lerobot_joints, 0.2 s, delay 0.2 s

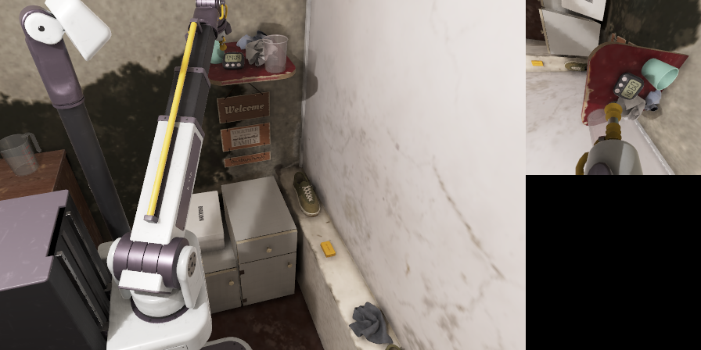R joints -66 122 127 127 0 -91 42, 340 662 998, 21 47 -86, -45 83 34, 40. Torso joints 607. Camera 176 -575 1443, 18 76 -63, 97 -25 -2
{"j1.pos": -66.3, "j2.pos": 121.8, "j3.pos": 127.1, "j4.pos": 127.1, "j5.pos": 0.0, "j6.pos": -91.0, "j7.pos": 42.1, "grip.pos": 100, "t1.pos": 607.1}

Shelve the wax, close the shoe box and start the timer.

{"done": true}
